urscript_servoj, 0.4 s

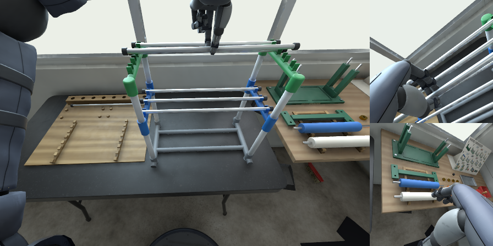R joints 98 97 -67 130 -103 96 -124, 381 -440 343, 0 0 -100, 88 -48 0, 96, tips 15 -12 123, 21 106 124, 4 106 125, -13 107 122, -28 104 102. L joints 119 12 -83 87 81 -99 81, 527 -22 445, 0 0 -100, -99 -14 0, 6, tips 15 -37 124, 24 -58 125, 6 -58 125, -10 -43 56, -22 -42 51. Torso joints 640. Base. Head 6 49. Camera 128 7 609, 66 6 -75, 10 -100 0
servoj([1.7127, 1.6946, -1.1661, 2.2604, -1.7958, 1.6727, -2.1568]) # right
rq_move(0) # right
set_thumb([0.015, -0.012, 0.123]) # right
set_index([0.021, 0.106, 0.124]) # right
set_middle([0.004, 0.106, 0.125]) # right
set_ring([-0.013, 0.107, 0.122]) # right
set_little([-0.028, 0.104, 0.102]) # right
servoj([2.0818, 0.2020, -1.4567, 1.5201, 1.4138, -1.7314, 1.4117]) # left
rq_move(238) # left
set_thumb([0.015, -0.037, 0.124]) # left
set_index([0.024, -0.058, 0.125]) # left
set_middle([0.006, -0.058, 0.125]) # left
set_ring([-0.010, -0.043, 0.056]) # left
set_little([-0.022, -0.042, 0.051]) # left
set_torso([0.640])
set_base([0.000, 0.000, 0.0000])
set_head([0.0979, 0.8509])

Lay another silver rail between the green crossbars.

servoj([1.7125, 1.6957, -1.1662, 2.2604, -1.7956, 1.6718, -2.1575]) # right
servoj([2.0625, 0.2200, -1.4587, 1.5544, 1.4022, -1.7118, 1.4062]) # left
rq_move(255) # left
set_thumb([0.017, -0.053, 0.118]) # left
set_index([0.022, -0.051, 0.122]) # left
set_middle([0.006, -0.048, 0.120]) # left
set_ring([-0.011, -0.042, 0.056]) # left
set_head([0.1000, 0.8504])
